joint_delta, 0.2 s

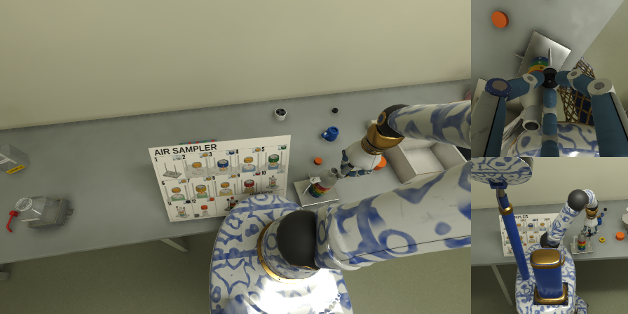R joints -73 -24 -115 133 -33 42 160, 270 -244 164, 0 0 -100, -100 -3 0, 17, tips 0 -16 147, 15 9 146, -14 9 147. Torso joints 574. Base. Head -6 60. Camera 7 144 782, 50 -5 -87, -10 -99 0

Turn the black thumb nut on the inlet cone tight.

R532476543497467522363497t500500500i498500500m500499500 B500500500
